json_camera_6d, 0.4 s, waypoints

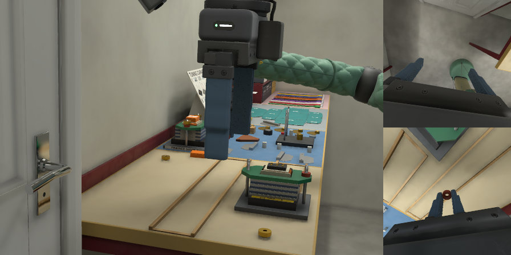R 95 17 1347, -5 98 20, -74 10 -67, 21. L 39 6 500, -4 98 19, 28 -18 95, 110. Base. Camera 422, 4 -98 -19
{"right": {"position": [0.095, 0.017, 1.347], "rotation": [0.675, 0.176, -0.717, -0.737, 0.101, -0.668], "gripper": 0.021}, "left": {"position": [0.039, 0.006, 0.500], "rotation": [-0.961, -0.091, 0.263, 0.275, -0.176, 0.945], "gripper": 0.110}, "base": [0.000, 0.000, 0.000]}

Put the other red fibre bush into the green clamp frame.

{"right": {"position": [0.139, 0.035, 1.232], "rotation": [0.943, 0.103, -0.316, -0.330, 0.171, -0.928], "gripper": 0.000}, "left": {"position": [0.039, 0.007, 0.499], "rotation": [-0.961, -0.091, 0.262, 0.275, -0.176, 0.945], "gripper": 0.110}, "base": [0.000, 0.000, 0.000]}
